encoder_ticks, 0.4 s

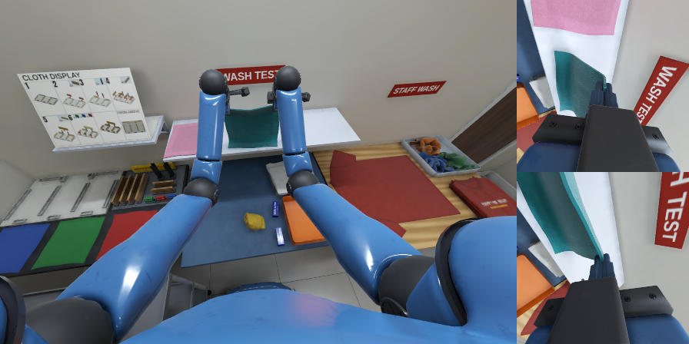R joints -7 52 88 -6 -99 -84, 764 -153 1358, 65 -3 -76, 76 -3 65, 3. L joints -16 54 84 -8 -98 99, 758 57 1358, 64 -4 -77, 77 -4 64, 6. Torso joints 842. Base. Head -6 52. Camera 106 -8 1761, 61 -7 -79, -11 -99 0
1966,2638,3044,1978,919,1092,3,1870,2657,3003,1959,932,3172,6,842,0,0,2048,1979,2639

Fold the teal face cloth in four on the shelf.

1969,2648,2968,1981,985,1097,0,1876,2665,2929,1964,998,3176,0,842,0,0,2048,1980,2640
